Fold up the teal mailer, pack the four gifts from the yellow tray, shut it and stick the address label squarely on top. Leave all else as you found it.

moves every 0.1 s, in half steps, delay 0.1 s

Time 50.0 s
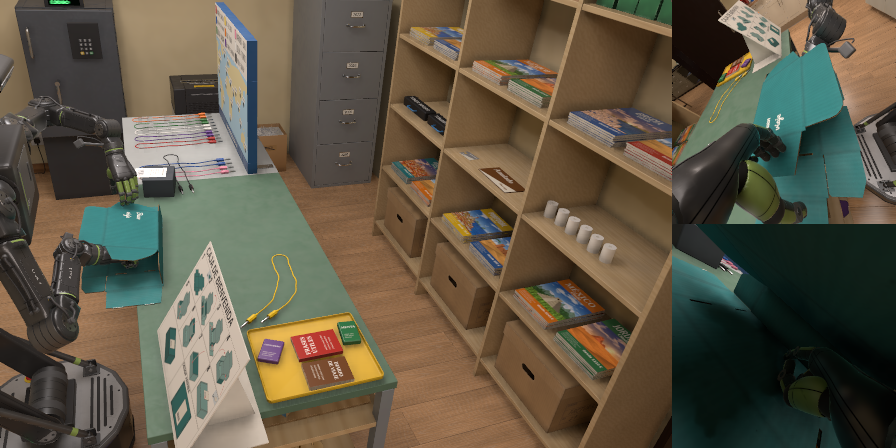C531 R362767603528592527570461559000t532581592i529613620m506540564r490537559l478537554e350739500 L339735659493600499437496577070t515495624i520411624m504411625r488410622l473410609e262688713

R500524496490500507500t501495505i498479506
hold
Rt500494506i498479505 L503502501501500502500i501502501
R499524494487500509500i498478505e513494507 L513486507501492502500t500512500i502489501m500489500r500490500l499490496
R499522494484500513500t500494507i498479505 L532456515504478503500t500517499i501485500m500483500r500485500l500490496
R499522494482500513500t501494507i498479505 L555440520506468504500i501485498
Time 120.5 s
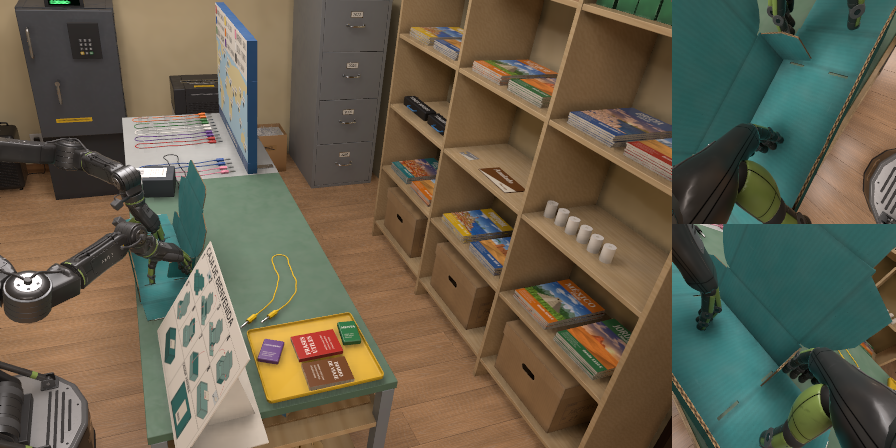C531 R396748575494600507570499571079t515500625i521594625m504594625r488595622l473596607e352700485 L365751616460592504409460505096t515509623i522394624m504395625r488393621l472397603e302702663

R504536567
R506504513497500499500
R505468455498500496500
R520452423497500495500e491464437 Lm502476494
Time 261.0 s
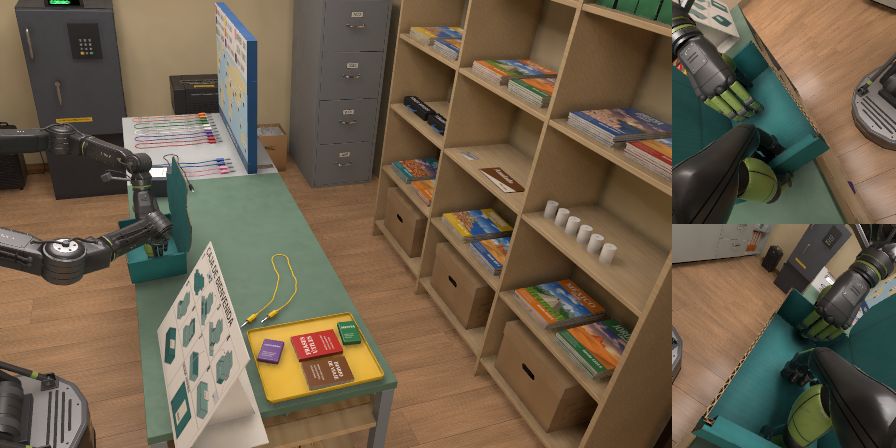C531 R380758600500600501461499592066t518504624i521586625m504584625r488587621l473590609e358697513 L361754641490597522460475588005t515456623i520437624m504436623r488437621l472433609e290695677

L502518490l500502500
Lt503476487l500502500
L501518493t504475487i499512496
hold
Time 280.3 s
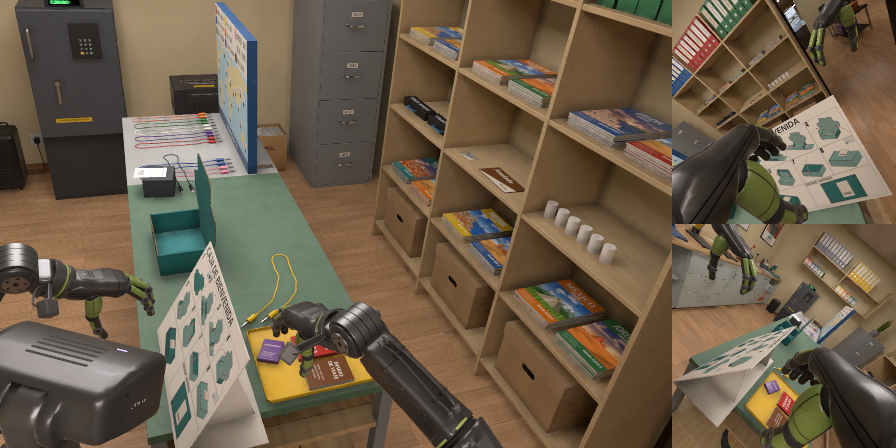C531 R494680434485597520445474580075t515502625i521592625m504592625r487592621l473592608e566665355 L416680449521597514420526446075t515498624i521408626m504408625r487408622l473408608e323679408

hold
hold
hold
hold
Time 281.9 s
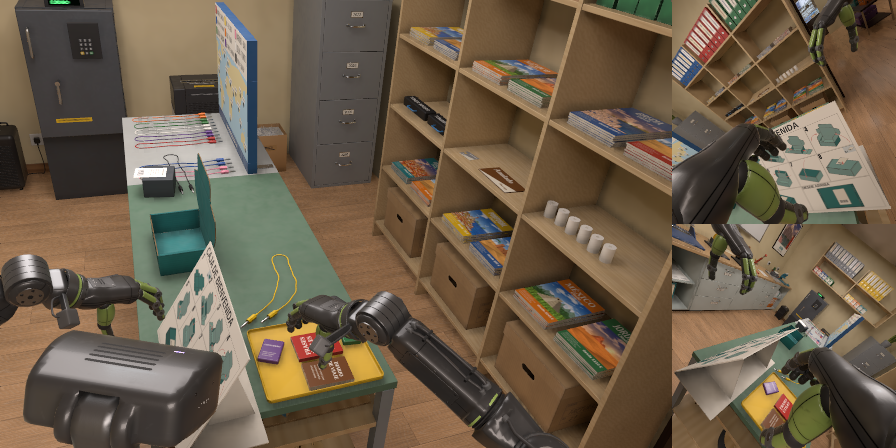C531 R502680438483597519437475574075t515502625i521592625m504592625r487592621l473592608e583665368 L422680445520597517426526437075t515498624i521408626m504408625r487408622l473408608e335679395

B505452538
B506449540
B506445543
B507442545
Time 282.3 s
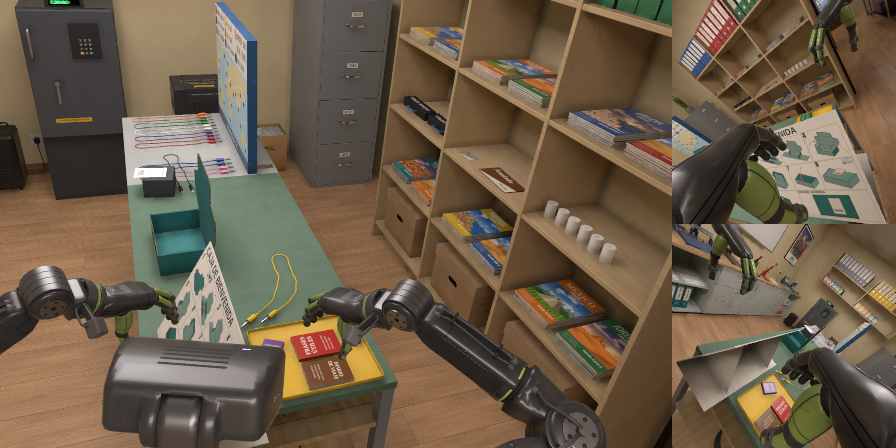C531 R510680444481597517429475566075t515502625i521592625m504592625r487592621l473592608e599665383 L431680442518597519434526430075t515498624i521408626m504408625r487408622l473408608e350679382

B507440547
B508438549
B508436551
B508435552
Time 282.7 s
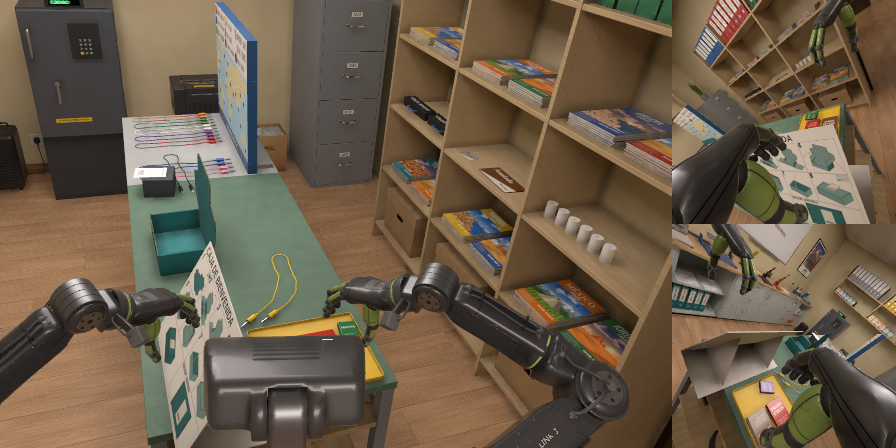C531 R521680453479597514421475555075t515502625i521592625m504592625r487592621l473592608e616665405 L442680439515597521445526421075t515498624i521408626m504408625r487408622l473408608e370679369

B509433553
B509432553
B509431554
B508432554
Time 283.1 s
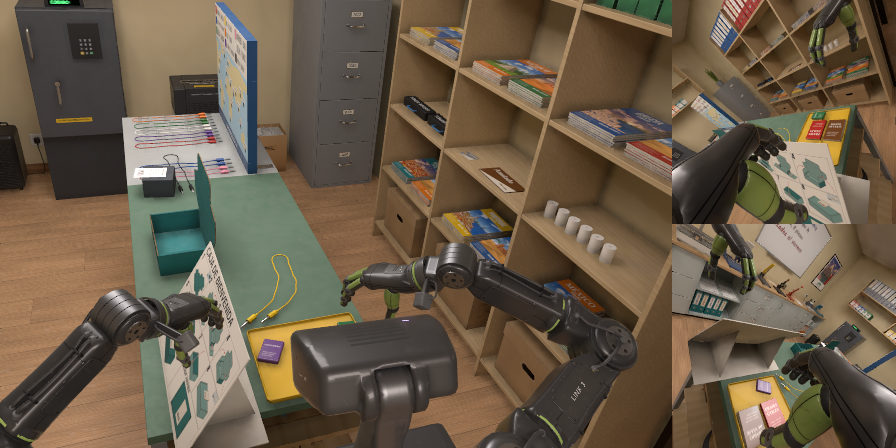C531 R530680464477597510413475542075t515502625i521592625m504592625r487592621l473592608e632665432 L454680438512597523458526413075t515498624i521408626m504408625r487408622l473408608e395679357

B508433553
B508433552
B508435551
B508436551
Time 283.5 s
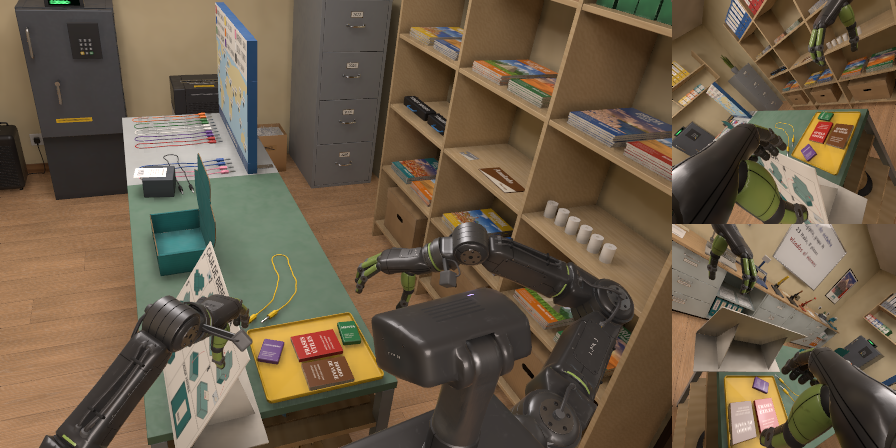C531 R538680477475597507407475528075t515502625i521592625m504592625r487592621l473592608e644665462 L468680439508597525472526407075t515498624i521408626m504408625r487408622l473408608e422679349

B508438549
B508440547
B507443545
B506447543
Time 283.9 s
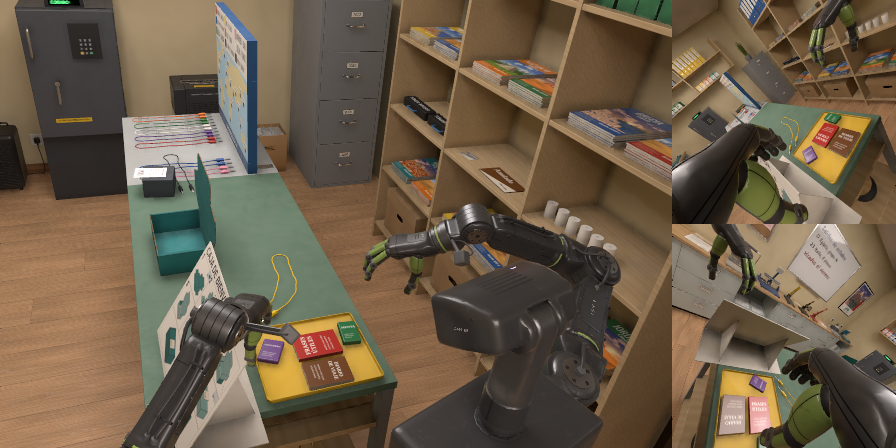C531 R543680488475597503404475515075t515502625i521592625m504592625r487592621l473592608e650665490 L478680441504597525485526405075t515498624i521408626m504408625r487408622l473408608e447679346

B506450540
B505453537
B504457534
B504461530
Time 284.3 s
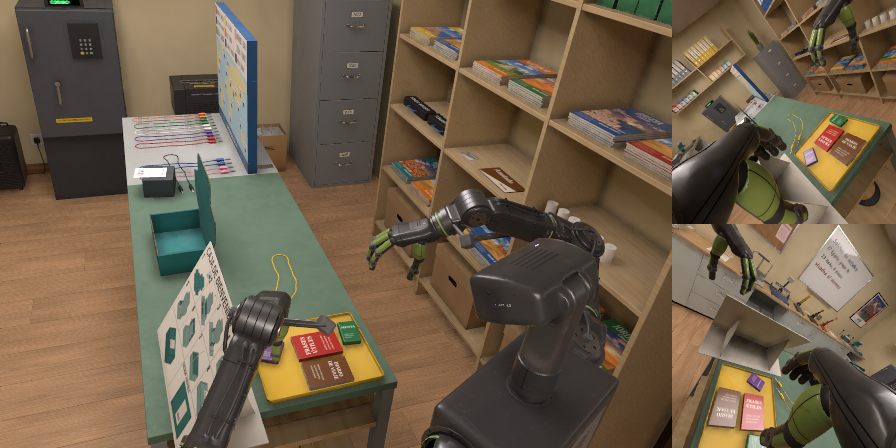C531 R546680501475597500403475502075t515502625i521592625m504592625r487592621l473592608e651665514 L488680445501597526498526403075t515498624i521408626m504408625r487408622l473408608e468679347

B504465527
B503470524
B502475520
B502479516
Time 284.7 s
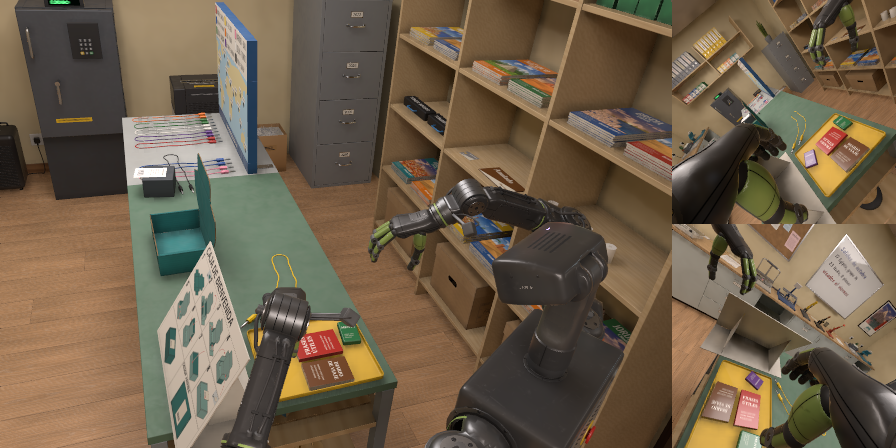C531 R547680509475597497404474493075t515502625i521592625m504592625r487592621l473592608e651665531 L494680449498597525506526404075t515498624i521408626m504408625r487408622l473408608e482679348

B502484512
B501490508
B500495504
hold
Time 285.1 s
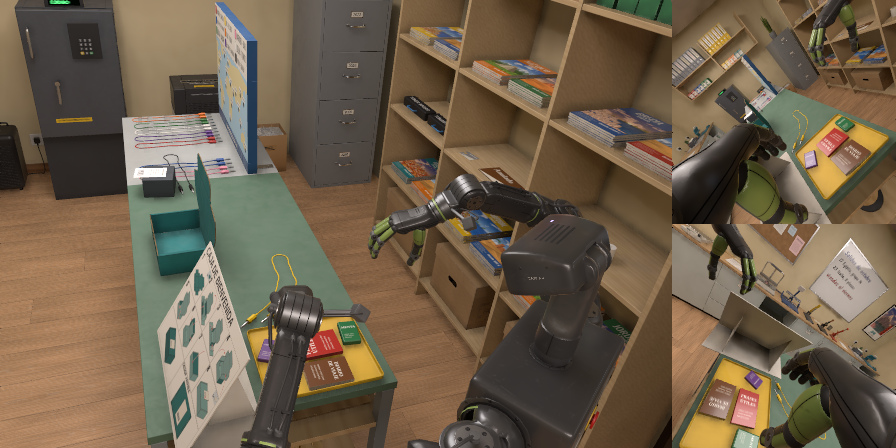C531 R547680512475597496404474490075t515502625i521592625m504592625r487592621l473592608e650665539 L497680450497597525510526404075t515498624i521408626m504408625r487408622l473408608e489679349

hold
hold
hold
hold
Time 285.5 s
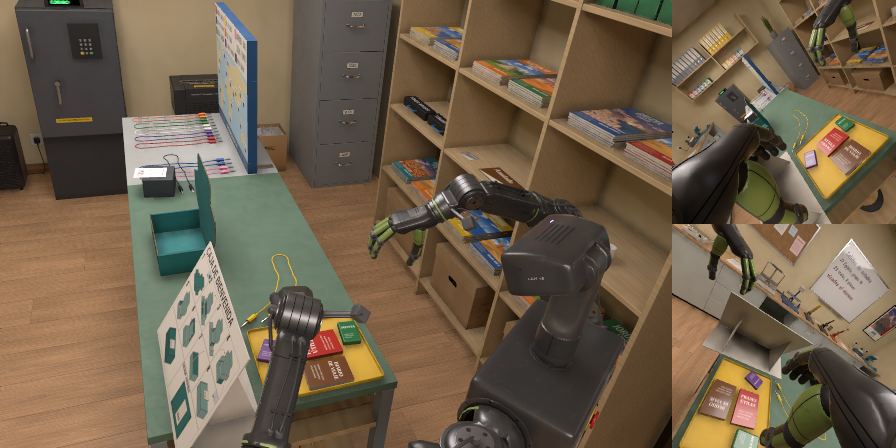C531 R547680512475597497404475489075t515502625i521592625m504592625r487592621l473592608e651665539 L497680450498597526510526404075t515498624i521408626m504408625r487408622l473408608e489679350

R467522501500504496500t500503500i500494500m500495500r500494500l500496501
R431544501500508491500
R415554500501510488500i500495500m500495500
R414554498502512490500t500503500i500498500m500497500
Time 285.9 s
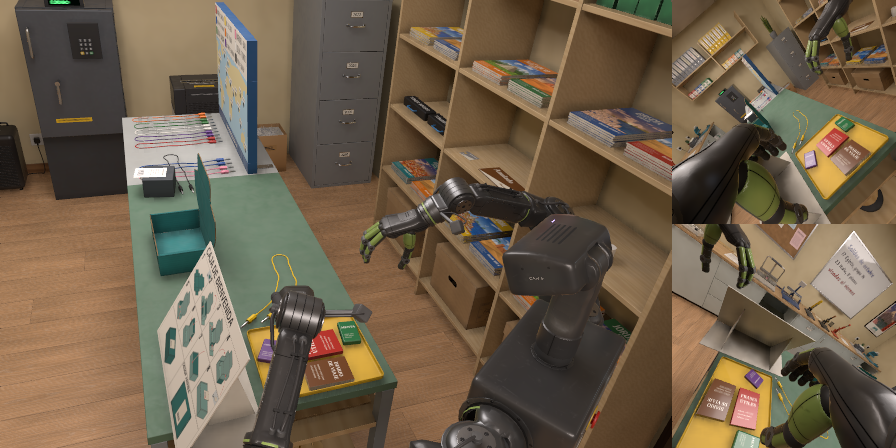C531 R540685512478598497403478492069t515503625i521587625m504588625r488588621l473587610e643664540 L497680450497597526510526404075t515498624i521408626m504408625r487408622l473408608e489679350

R417554499500512491500t500503500l499503499
R418554501500510491500e412496495
R420552502500510491500t500499500i500499500e410500489
R422550501502510490500t500505500i500496500m500498500e412506486
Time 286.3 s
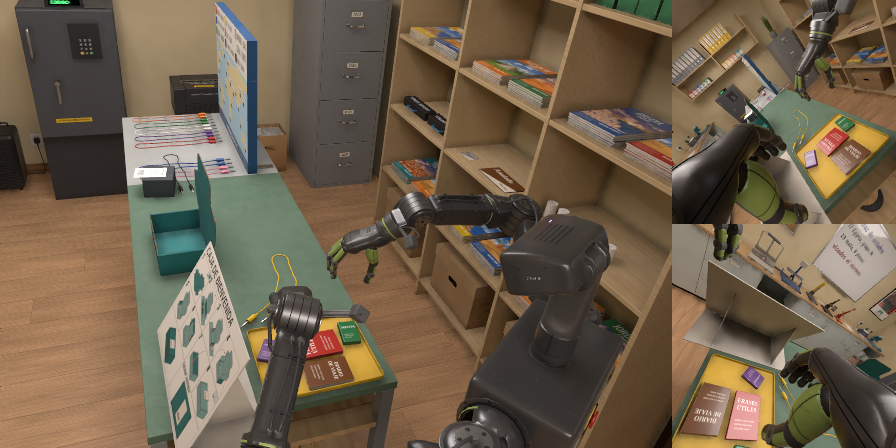C531 R522697512486599498401486500064t515506625i521586625m504586625r488586621l474584610e624664540 L497681450498597525510526404075t515498624i521408626m504408625r487408622l473408608e489679349

R425550502503510492500t500502500i500499500m500499500e417510481
R430550504501510493500t500506500i500497500m500498500
R438548502500508496500t500499500i500502500m500501500
R441548503502506495500l500499500
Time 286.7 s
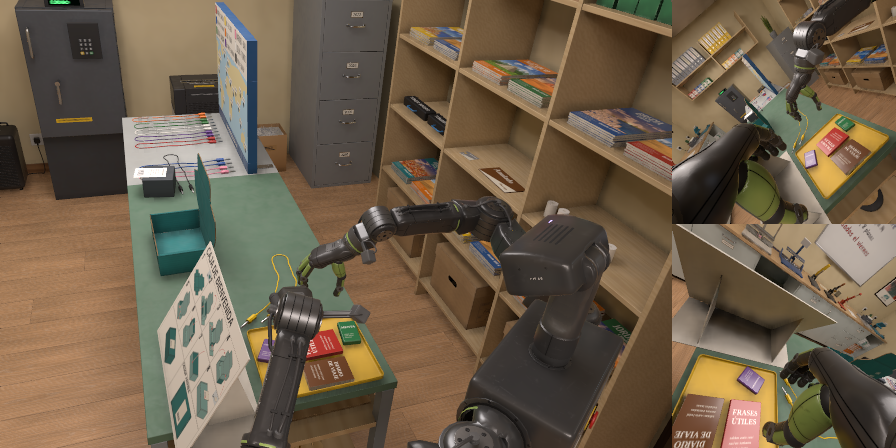C531 R507707513493600499400493506060t515509625i521583625m504584625r488586621l474584611e606666537 L497681450498597526510526404075t515498624i521408626m504408625r487408622l473408608e489679349

R439552504502506495500l499504499
R437560504500508496500
R440572505500506496500
R446578504501504497500l500501499e439540463
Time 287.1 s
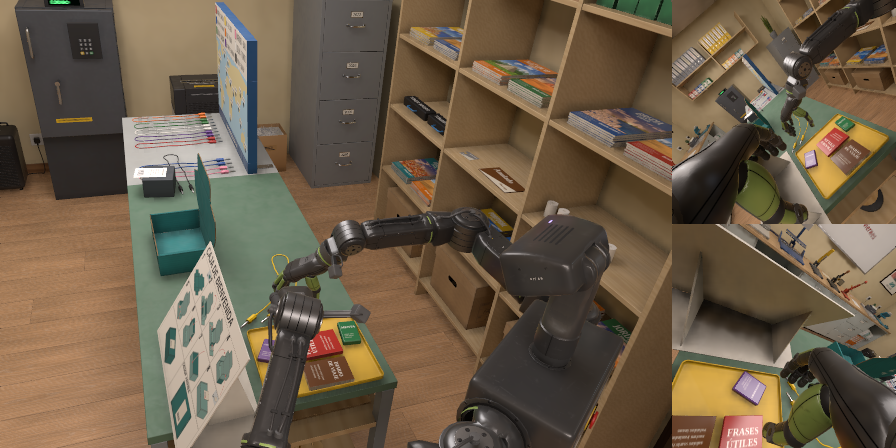C531 R492721513498600499401499512062t515508625i521585625m504585625r488586621l473585610e592671531 L497680450497597526510526404075t515498624i521408626m504408625r487408622l473408608e489679349

R453584505l500501499e449540465
R463580507l500500499
R482552504l500499500
R496514502l499504499
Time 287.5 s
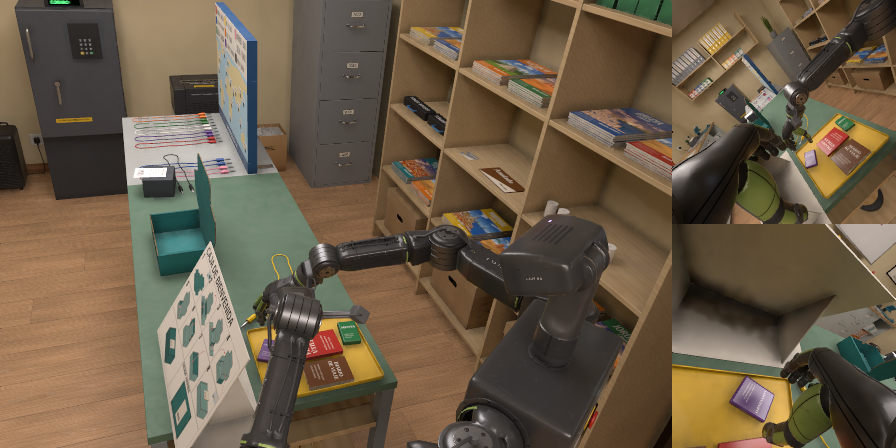C531 R481739514501600499401501513062t515508625i521585625m504585625r488586621l474584611e581680523 L496681450498597526510526404075t515498624i521408626m504408625r487408622l473408608e489679349

hold
hold
R503498501l500500499
Rl500500499
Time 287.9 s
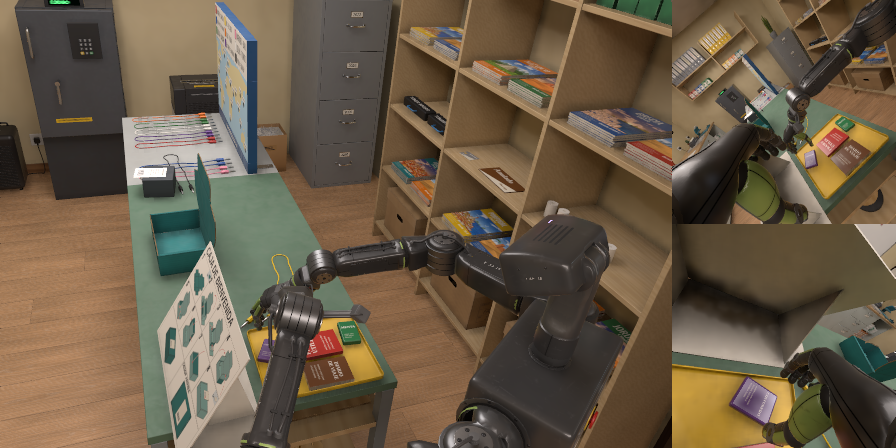C531 R481741514500600500401500513062t515508625i521585625m504585625r488586621l473586610e580682522 L497680450498597526510526404075t515498624i521408626m504408625r487408622l473408608e489679349

R502516499
R502546495500502500500l499505498
R502566495
R503564496
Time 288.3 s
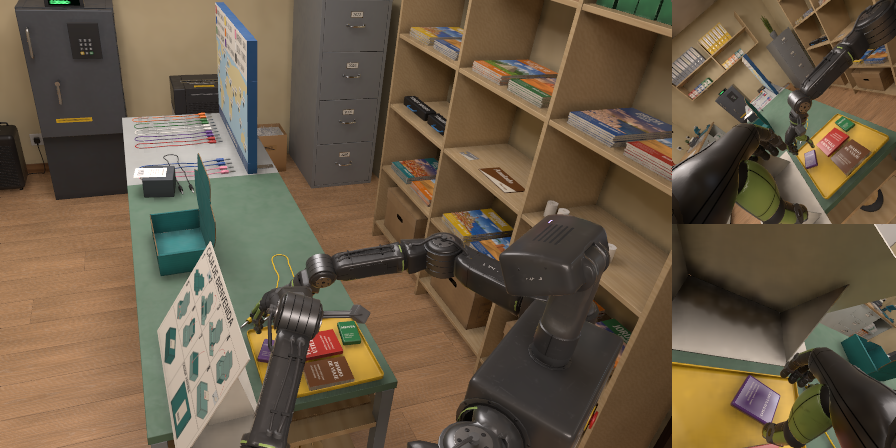C531 R480746514500600500401500514062t515508625i521585625m504585625r488586621l474582611e580684522 L497680450498597526510526404075t515498624i521408626m504408625r487408622l473408608e489679349

R503550501
R504534500
R504518500
R504506498
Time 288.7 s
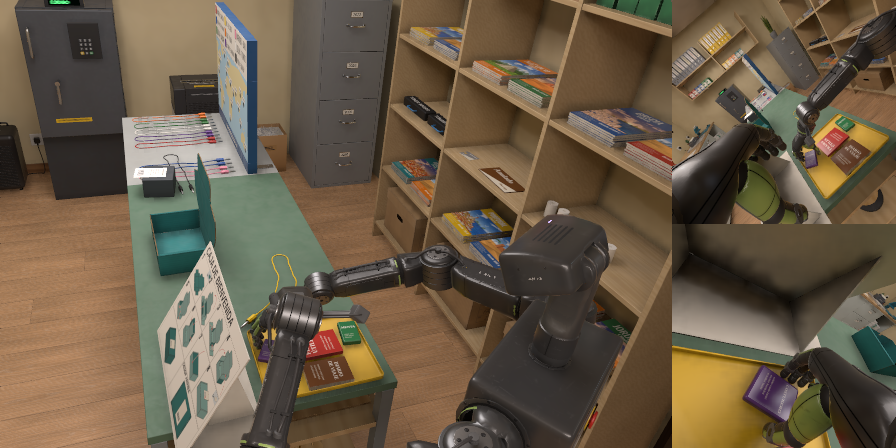C531 R480757514500600500401500514062t515508625i521585625m504585625r488586621l474584611e579691520 L496681450498597526510526404075t515498624i521408626m504408625r487408622l473408608e489679349

hold
hold
Rt500505500i500494500m500494500r500494500l499502499
Rt500511500i500488500m500488500r500488500l499495499
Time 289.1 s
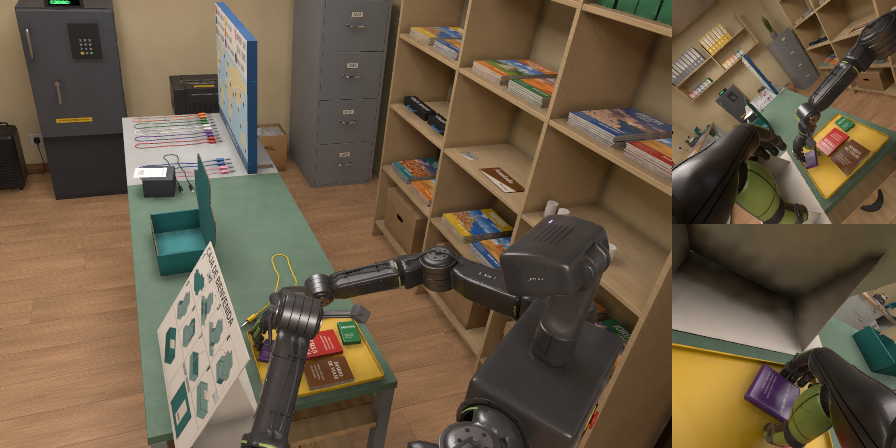C531 R480758514500600500401500514062t515508625i521585625m504585625r488586621l474584611e578691520 L497680450498597526510526404075t515498624i521408626m504408625r487408622l473408608e489679349

Ri500488500m500488500r500488500
Rt500510500i500495500m500495500r500495500
Rt501503500i500499500m500500499r500501500l499496499
Rt501512499i500496499m500499499r500499500
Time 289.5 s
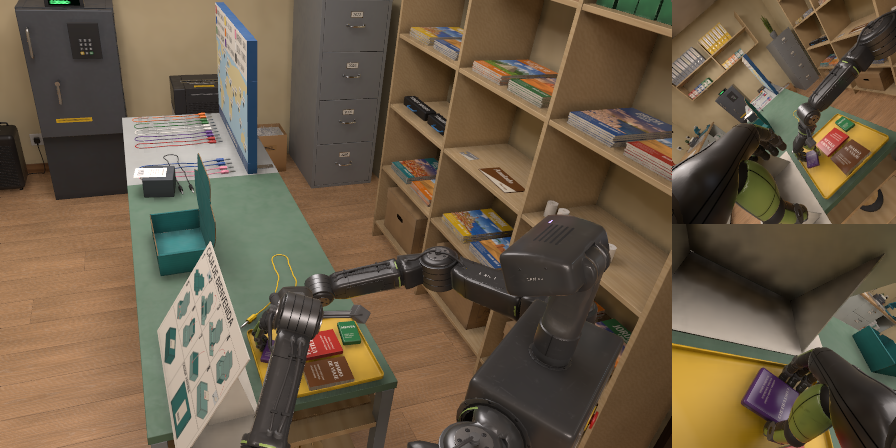C531 R480758514500600500401500514051t515510625i521577626m504577626r487576621l473578610e578691520 L497680450498597526510526404075t515498624i521408626m504408625r487408622l473408608e489679350

Rt501520497i500491498m500496498
Rt501521497i499490498m500495499
Rt501522496i499488498m500493499l500497500
Rr500497500
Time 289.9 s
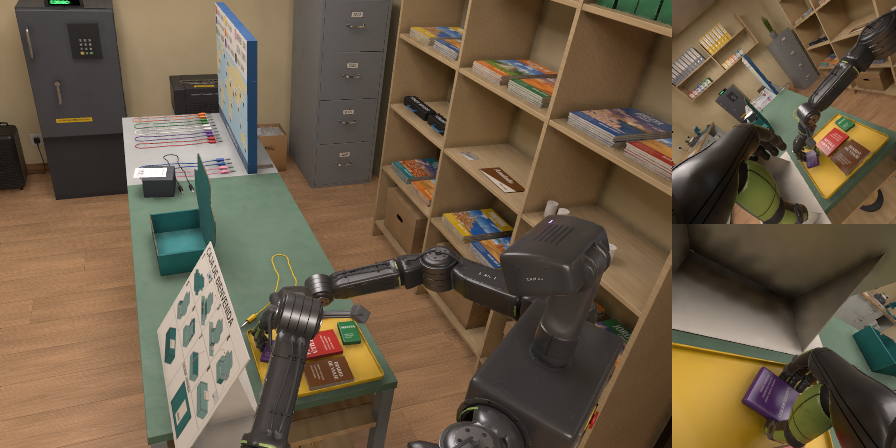C531 R480758514500600500401500514050t515512625i521577625m504577625r487577622l472575609e578691520 L497680450498597526510526404075t515498624i521408626m504408625r487408622l473408608e489679350

hold
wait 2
R508466503 Lt500510500i500493501m500490501r500490500l499491496
R515434504e517458521
R530416510 Li500493499m500492500
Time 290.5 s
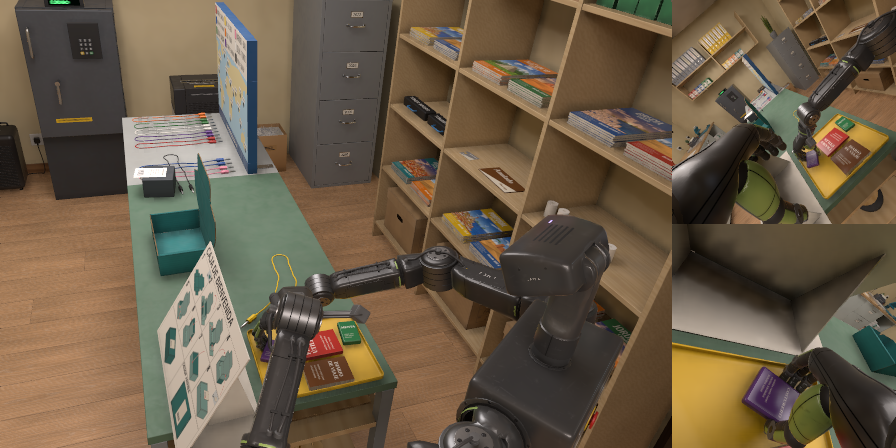C531 R480758514500600500401500514050t515512624i521577625m504577625r487576622l472572609e579690520 L497680450498597526510526404075t515498625i521408626m504408625r487408622l473408608e489679350

R545418513
R557414521
R567412522500498500500
R575416525499498503500e577452542
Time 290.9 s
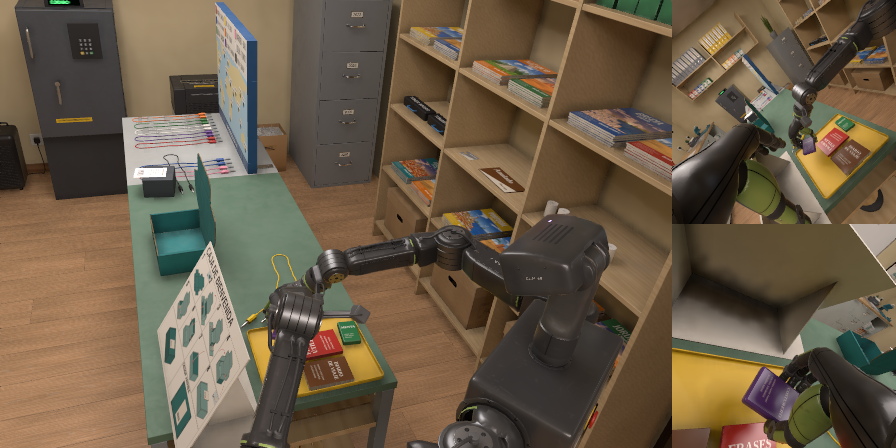C531 R489739517499600500401499514050t515512624i521577625m504577625r487576622l472572609e588680529 L497680450498597526510526404092t515508624i521403627m504399625r487398622l472400605e489679349

R580422525500496504500 L505500506
R575432525500496504500t499521497m501493499r501497499 L519516538496498500500
R570442523498496505500 L532532573491498500500
R569448526498496505500 L540542594490498498500
